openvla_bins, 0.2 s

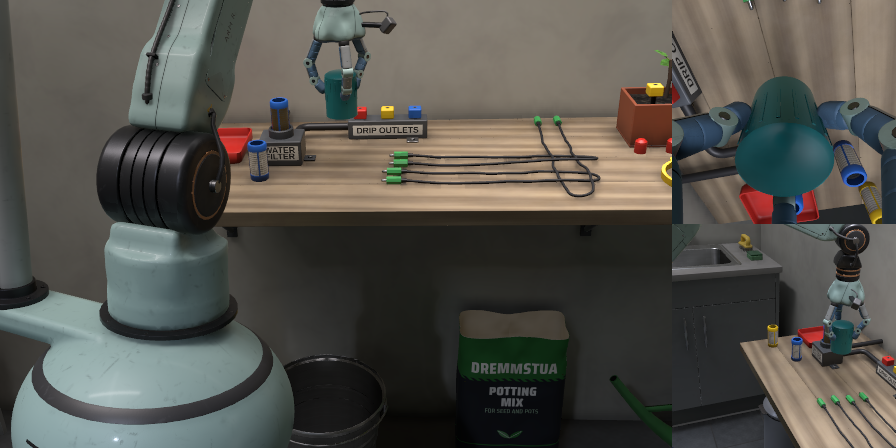R 9 -248 1438, 4 89 46, -74 33 -58, 51, tips 0 -33 145, 29 17 146, -29 17 146. Camera 582, -4 -89 -45

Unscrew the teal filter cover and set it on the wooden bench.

143 158 139 128 140 133 65 128 128 128 128 128 128 128 128 128
